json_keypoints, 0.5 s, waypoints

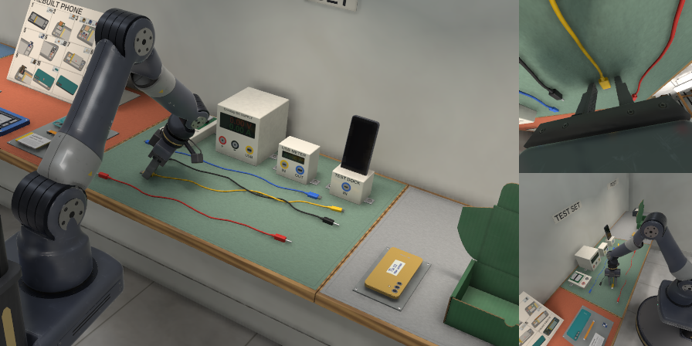R 499 43 17, -7 50 -86, -99 -15 -1, 35. Base. Camera -783 -755 910, 80 31 -51, 39 -92 7
{"arm": {"points": [506.8, -17.5, 120.7, 525.8, 46.6, 17.3, 471.5, 38.5, 16.9]}, "base": [0.0, 0.0, 0.000]}

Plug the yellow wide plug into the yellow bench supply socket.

{"arm": {"points": [506.2, -16.8, 121.3, 508.4, 43.9, 17.3, 488.6, 41.2, 17.3]}, "base": [-0.1, -0.3, 0.000]}
